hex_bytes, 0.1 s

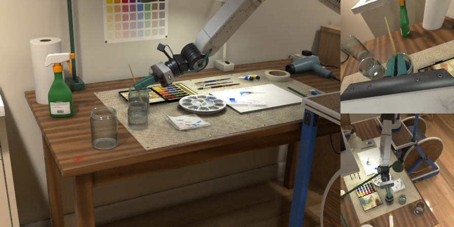R -106 485 1437, -88 40 -26, -28 0 96, 5. Camera 1332, 1 38 93, 100 -1 0

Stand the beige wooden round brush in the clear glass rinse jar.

800800800800800800D24
